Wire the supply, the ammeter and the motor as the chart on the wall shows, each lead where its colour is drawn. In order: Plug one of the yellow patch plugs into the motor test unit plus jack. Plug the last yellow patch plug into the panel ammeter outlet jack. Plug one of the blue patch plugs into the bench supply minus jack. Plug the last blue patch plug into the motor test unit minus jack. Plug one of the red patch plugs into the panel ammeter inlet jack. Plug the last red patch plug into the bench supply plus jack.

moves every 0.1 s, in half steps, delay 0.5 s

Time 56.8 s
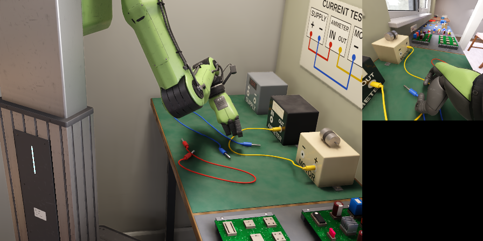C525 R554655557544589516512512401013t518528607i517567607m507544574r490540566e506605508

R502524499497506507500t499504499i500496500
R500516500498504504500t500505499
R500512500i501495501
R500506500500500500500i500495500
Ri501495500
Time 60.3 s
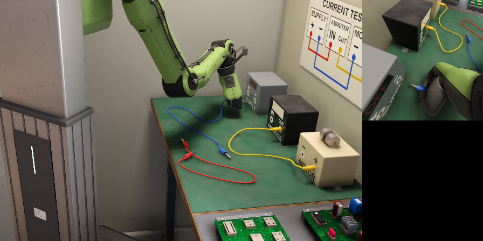C525 R560658624522582553516550415001t518535605i518557607m507545562r490543556e505615560

R502500499497504502500
R507500503488518512500
R512500509481530519500
R517500508483522515500t501506497i501493496
R516500504t501505498i501494497
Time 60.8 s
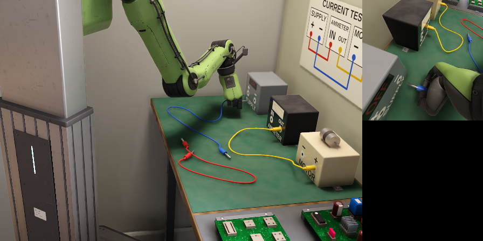C525 R560658624522582553516550415002t518534606i518557608m507545562r490543556e505615560

R517500501
R517498501
R518498503
R516500504
hold
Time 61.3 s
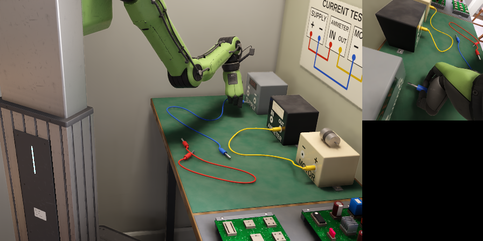C525 R564658625520589540498541409002t518534606i518557608m507545562r490543556e510609570

Rt502507497i501492496
R507500500500500500500t503509496i502491495
Rt502510495i502489494
Rt503512494i503488492
Rt503513493i503486491
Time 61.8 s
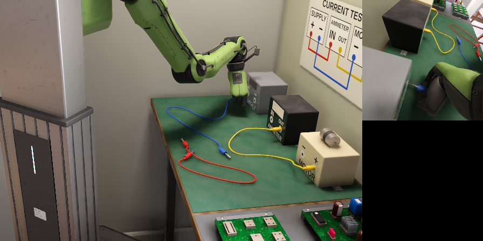C525 R566658625521589540498541409002t517534606i518558608m507545562r490543556e512607572

R497500499t503513494i503486492
R485500498
R472502496503500501500
R464500494t501510496i502490494
R474500495t501505498i501494497
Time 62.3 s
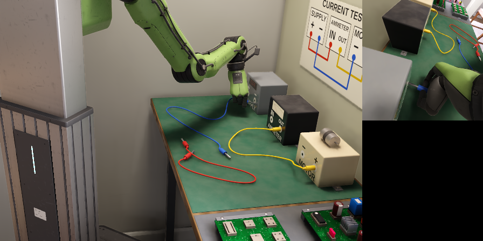C525 R567658625521589540498541409001t518535605i518557607m507545562r490543556e512607572

R487500498
hold
hold
hold
hold
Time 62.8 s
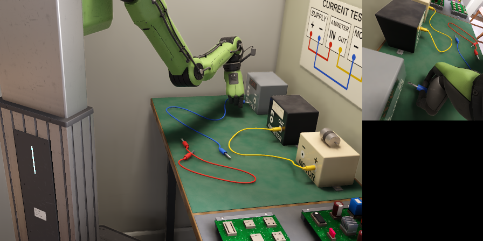C525 R561658624521589541498542409001t518535606i518557608m507545562r490543556e508611569

hold
hold
hold
R507502500521480480500
R513504502538462463500
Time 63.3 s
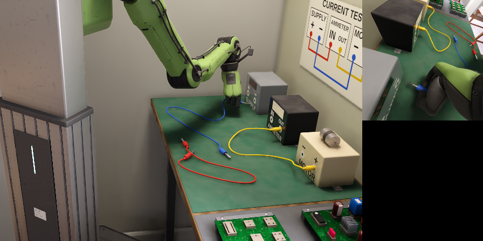C525 R560658624521589541498542409002t519534606i518557608m507545562r490543556e508611569

R513502499528470469500i502493496
R517498501t501508497i502492495
R519500507t500507497i501493495
R519502507497500499500t500505498i500494496
R518498503t501505498
R514498501
